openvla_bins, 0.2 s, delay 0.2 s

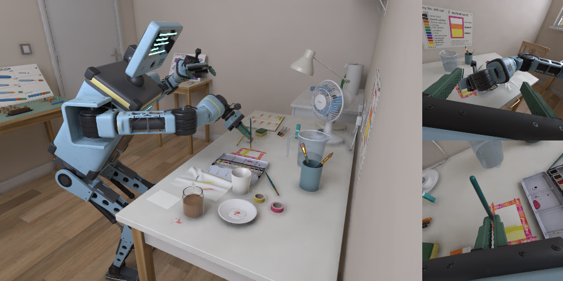R 180 -28 1302, 71 71 0, -47 47 -75, 6. L -41 -333 1371, 34 53 -77, -94 20 -28, 110. Base. Camera 573, -1 -92 -39

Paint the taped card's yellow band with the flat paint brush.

121 133 116 129 127 128 0 128 128 128 128 128 128 255 128 128 128
